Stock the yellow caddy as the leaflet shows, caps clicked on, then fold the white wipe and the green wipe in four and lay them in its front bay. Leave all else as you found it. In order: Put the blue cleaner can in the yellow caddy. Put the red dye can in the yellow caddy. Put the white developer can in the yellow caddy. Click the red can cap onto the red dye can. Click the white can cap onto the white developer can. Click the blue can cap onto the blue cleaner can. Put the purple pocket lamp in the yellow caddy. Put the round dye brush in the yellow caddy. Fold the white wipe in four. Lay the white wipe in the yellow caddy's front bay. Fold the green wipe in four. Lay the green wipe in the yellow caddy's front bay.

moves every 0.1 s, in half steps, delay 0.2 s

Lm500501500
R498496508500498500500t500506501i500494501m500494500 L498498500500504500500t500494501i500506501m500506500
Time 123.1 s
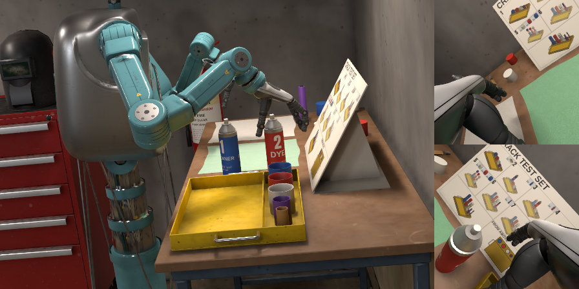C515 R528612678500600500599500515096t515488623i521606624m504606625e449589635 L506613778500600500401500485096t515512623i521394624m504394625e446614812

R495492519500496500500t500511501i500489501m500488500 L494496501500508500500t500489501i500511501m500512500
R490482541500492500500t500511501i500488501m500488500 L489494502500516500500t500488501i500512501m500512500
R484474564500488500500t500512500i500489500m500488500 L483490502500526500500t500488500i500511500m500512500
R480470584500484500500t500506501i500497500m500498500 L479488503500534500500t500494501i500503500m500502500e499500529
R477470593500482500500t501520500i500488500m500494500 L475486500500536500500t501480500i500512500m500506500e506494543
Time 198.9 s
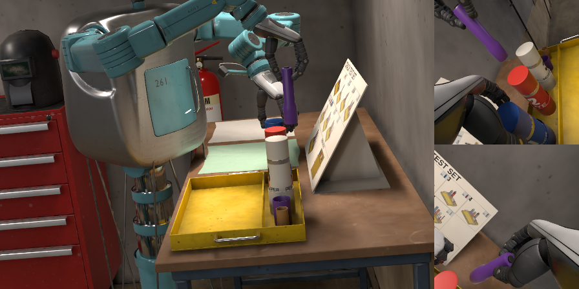C515 R532568630500600500600500492017t515529624i521562625m504562625e441542613 L524604662498600499434500575067t515495624i521412626m504412626e542555747

L500480500
L500492500
hold
hold
hold
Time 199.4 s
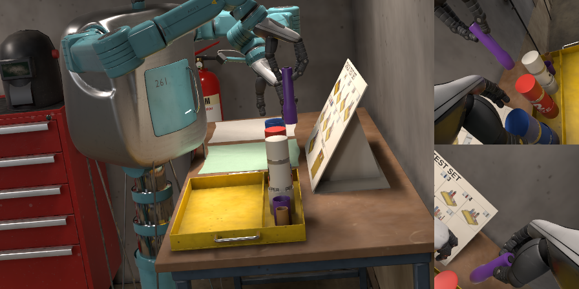C515 R532568630500600500600500492017t515529624i521562625m504562625e441542613 L524597662498600499434499575067t515494624i521412626m504412626e543550747

Lt500502500i499497500m500506498
Lt500507500i497491500m501523490
Lt500513500i495486499m501537472
Lt500515499i495486498m502535460
Lt500510498i498491498m499519464
Lm500507482
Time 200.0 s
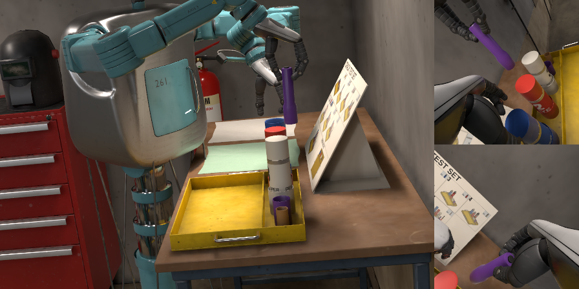C515 R532568630500600500600500492017t515529624i521562625m504562625e441542613 L524597661498600499434499575067t515505625i519401626m506444605e543550747

Li498500500m501502493
Lt500501500m501501495
R499500498 L501500502t500494501i499502500
R495500488 L504496515t500487501i500508501
R488500472 L510492533500502500500t500485500i500512501
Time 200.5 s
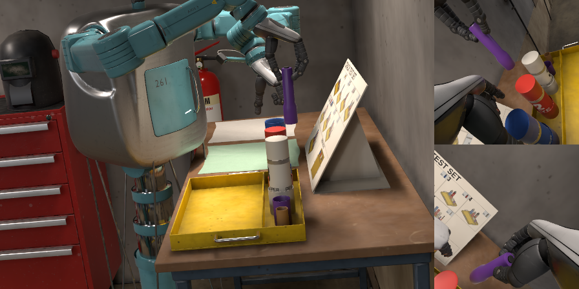C515 R532568630500600500600500492017t515529624i521562625m504562625e441542613 L524597662498600499434499575069t515511623i515396624m506457575e543550747

R478498447 L519488564500506500500t500488495i500515495
R470500427 L528488589500508498500t500489489i500514490
R466504420 L530496604500508498500t501489484i501513483e529494610
R469510425 L531504608502508500500t501491487i501510488e521496618
R476532445 L533508611502510500500t501489493i501510494e511500626
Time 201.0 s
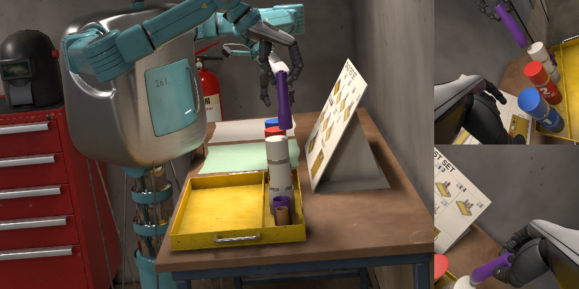C515 R526569615501600500600499492017t515529624i521562625m504562625e433544609 L530595679499600498438501578035t516488614i516420614m506457575e549549765

R486558466500500502500 L532508613502510500500t499499499i499499501
R489582477 L534510613502508500500t500494498i500504498m500500498
R491594477 L535510611502508500500t501497499i501503499m500499500
R491596477e478538497 L533512609502508500500
R491588479e484532498 L531510608500510500500t500502500i500501500m500500501
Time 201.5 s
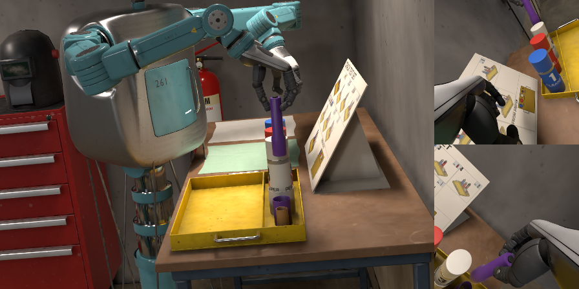C515 R521585605500600500600500492017t515529624i521562625m504562625e427552607 L538597709499600499445500583021t516478606i517428607m506457574e547550800

R494564484e490524500 L533510611500510500500t500498499i501504498m500500498
R496542491e494516501 L533510611502508500500t500501500i500501500m500501500
R499518498 L533510611502508500500t500496499i500504499m500500499
L533510611502508500500t500499501i499498501m500500501
R500500500 L535510611500508500500
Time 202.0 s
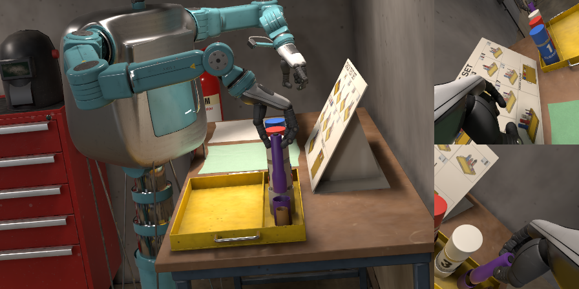C515 R520600602500600500600500492017t515529624i521562625m504562625e425557607 L546599734499600499451500587019t517478606i517431607m506457574e534549826

L535512611500508500500
L533516609502508499500
L532524607502510499500e431496539
L533540601500510500500
L537554593500508500500
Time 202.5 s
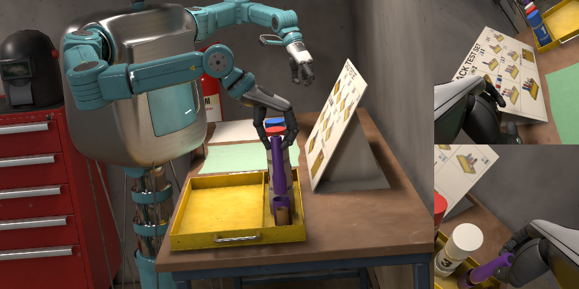C515 R520600602500600500600500492017t515529624i521562625m504562625e424557607 L555603766500600500458500591018t517476607i517429608m506456574e508545848

L545562585502508499500
L555564577502508499500
L563564573502508500500
L567564570500508498500
L567564570500508498500
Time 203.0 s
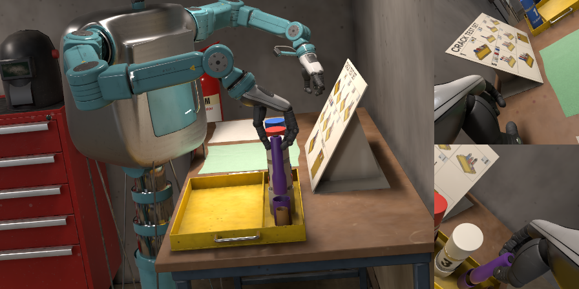C515 R520600602500600500600500492017t515529624i521562625m504562625e424557607 L568619788499600500465500594018t517476607i517429608m506456574e507547848

L567564570502506499500
L566562567502506499500
L561558562500506498500
L548544549500504498500
L533528533503504497500
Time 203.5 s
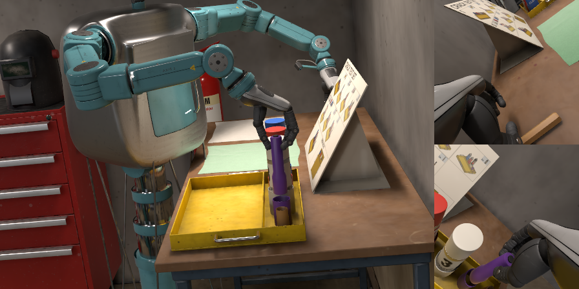C515 R520600602500600500600500492017t515529624i521562625m504562625e424557607 L584634804499600499470500595018t517476607i517429608m506456574e518550841

L517512516
L505504505500500498500
hold
L500500500
hold
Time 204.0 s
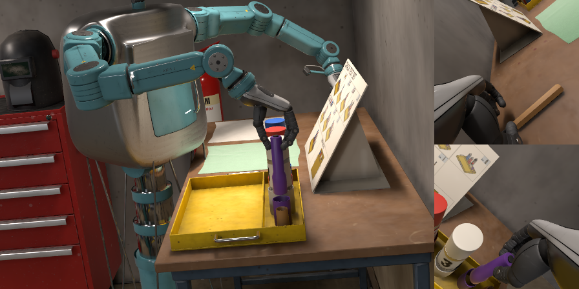C515 R520600602500600500600500492017t515529624i521562625m504562625e424557607 L590639810501600500472500596018t517476607i517429608m506456574e527553834

hold
hold
R500498502
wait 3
R500508502500500498500
R500516502
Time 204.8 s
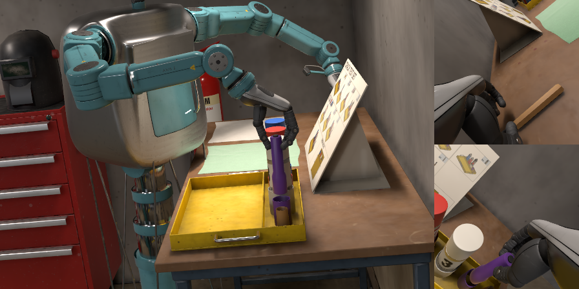C515 R520600602500600500600500492017t515529624i521562625m504562625e424557607 L590639810501600500472500596018t517476607i517429608m506456574e526553834

R498522500
R500520500
R500520500
R500518500
R500510500
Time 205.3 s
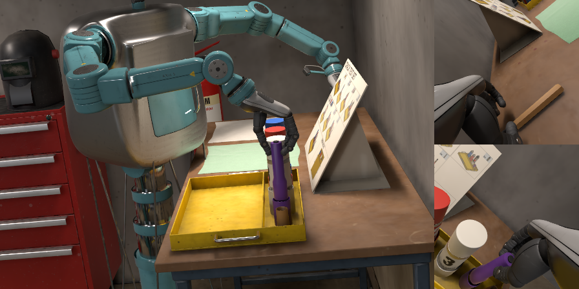C515 R520604602501600500600499492017t515529624i521562625m504562625e424560607 L590639810501600500472500596018t517476607i517429608m506456574e526553834

hold
hold
R500510500 L500512502
R500524500 L500526502500500502500
R500544500 L502538500
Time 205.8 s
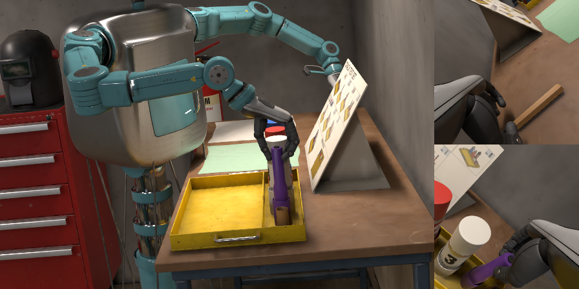C515 R520606602501600500600499492017t515529624i521562625m504562625e424560608 L590639810501600500472500596018t517476607i517429608m506456574e527553834

R500554500t501512497i500492498m501495498 L502544500
R500548500t500504499i500497499m500498499 L500542502
R500532500t500499500i500501500m500501500 L500534502
R500516500t500499500m500501500 L500518502
Rt500499500i500502500m500502500
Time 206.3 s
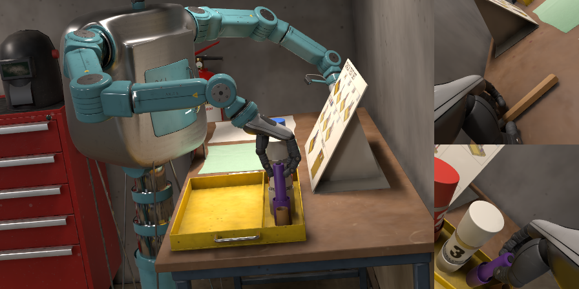C515 R520618602500600500600500492019t514528624i521562625m504562625e424565609 L590649810500600500472500596018t517476607i517429608m506456574e530560829

Rt500498500i500502500m500502500
Rt500495500i500506500m500507500 Lt500497500i500502501
Rt500491500i500510500m500510500 Lt501495500i501504501
Rt501493500m500509500
Rt501496500 Li500505500
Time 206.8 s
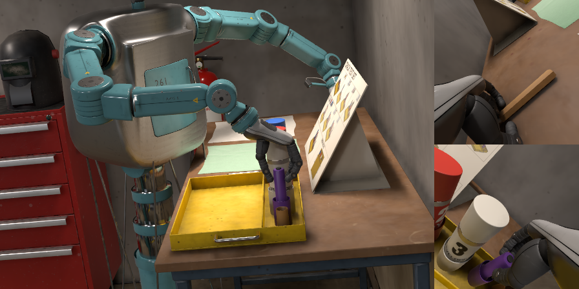C515 R520619602501600500600499492029t514524625i521567625m504568625e424566609 L590650810500600499472501596017t517475606i517430607m506456574e530560829

Ri500502500 Li500504500
Lt500499500i500504500
R500500500 Lt500498501i500504501
Lt500497501i500504501
Lt500496501i500504501
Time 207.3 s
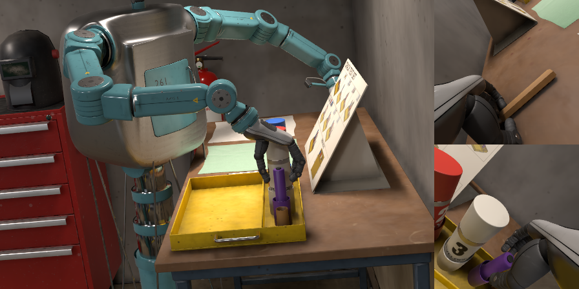C515 R520619602501600500600499492041t515518625i521575625m504575625e424566609 L590650810500600500472500596009t517471606i518437607m506456574e530560829

Lt500497500i500505500
Lt501498499i501502499m500500499
Lt501495497i501505497m500500497
Lt501492496i501508496
Lm500500497
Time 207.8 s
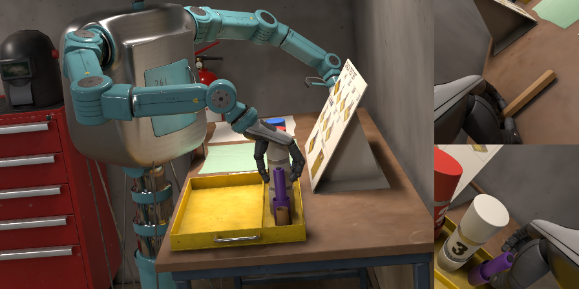C515 R520619602501600500600499492041t515518625i521575625m504575625e424566609 L590650810500600499472501596006t517469606i518440607m506456574e530560829

Lt501492497i502508497m500500497
Lt501492497m500500497
Li501508497m500500497
Lm500500497
R500494500 L498496500
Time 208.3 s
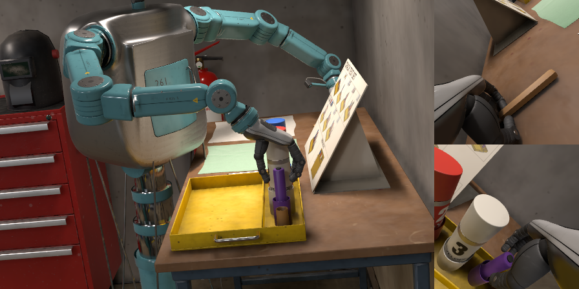C515 R520619602501600500600499492041t515518625i521575625m504575625e424566609 L590650810500600499472501596003t518467606i519441606m506456568e530560829

R500480500 L498480500m500500497
R500460500 L494452490502500499500
R500440502 L482426473504500493500
R500436502e499468494 L468416453503500486500m500499498
R500448500 L458418436502502482500
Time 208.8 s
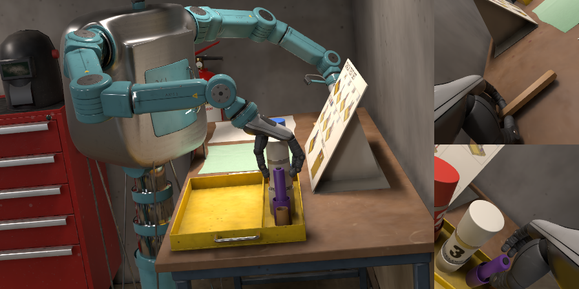C515 R520613602501600500600499492041t515518625i521575625m504575625e424563608 L589644809501600501472499596003t518467606i518441607m506456564e525554836

R500470500 L452422427505502481500
L451422424505502479500e447454530
L451422424503502478500
L449424424503502478500
L451424422503502478500
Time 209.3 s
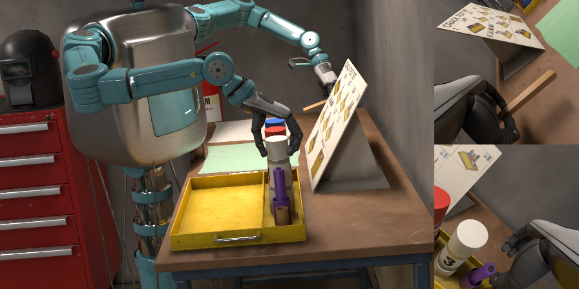C515 R520604602501600500600499492041t515518625i521575625m504575625e424559607 L578622792519598506473500596004t518467606i518441607m506455563e510541846

L455424421505502481500
L466424418505502481500e498498501
L481424417505500479500
L494424414503500478500
L505426413503500478500
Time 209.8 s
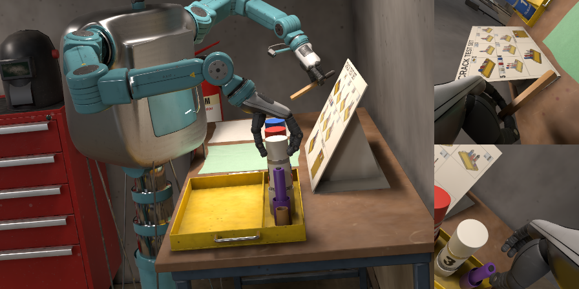C515 R520604602501600500600499492041t515518625i521575625m504575625e424559607 L568604774536593509474501597004t518467606i518441607m506455563e506536847

L510436408506502477500
L511448402506502475500
L513458396507502473500
L511466394507500473500
L510476410506500477500e575542405
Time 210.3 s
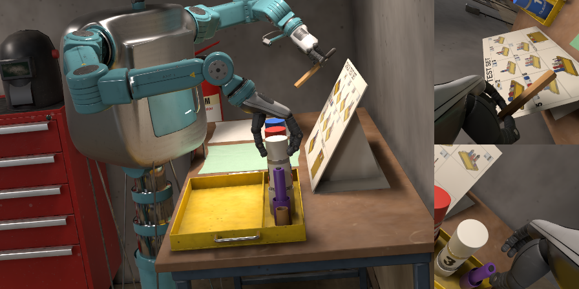C515 R520604602500600500600500492041t515518625i521575625m504575625e424559607 L570585747556582513476501597004t518467606i518441607m506455563e528550833

L507484436504500483500
L505490464502502490500
L501498486499502496500
L500500498
hold
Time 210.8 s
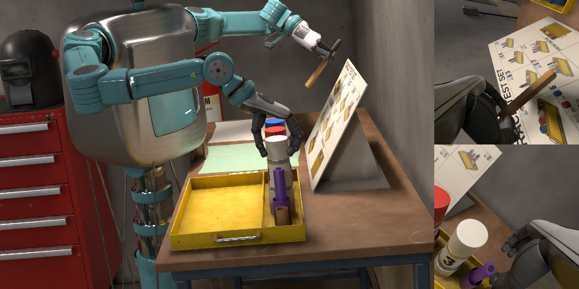C515 R520604602500600500600500492041t515518625i521575625m504575625e424559607 L573579730568572515476502597004t518467606i518441607m506455563e540557817

hold
hold
B500494500
B501483500
B503471500
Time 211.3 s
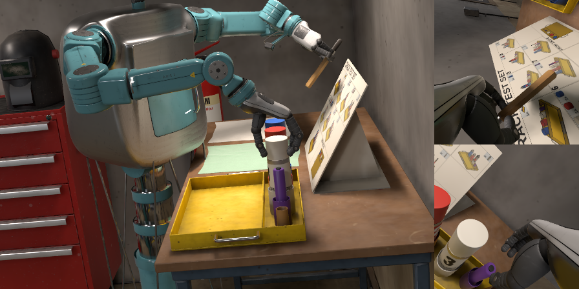C515 R520604602500600500600500492041t515518625i521575625m504575625e424559607 L573579730569571515477502597004t518467606i518441607m506455563e539557817

B504460500
B504451500
B505444500
B506439499
B506437499
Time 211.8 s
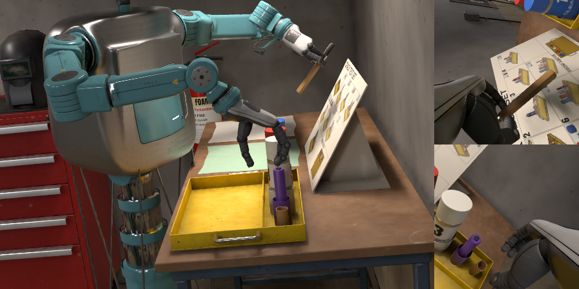C515 R508604582500600500600500492041t515518625i521575625m504575625e412559587 L561579710569571515477502597004t518467606i518441607m506455563e528557797

B505437500
L500500500 B505440500
B505445500
B505452499
B504461500
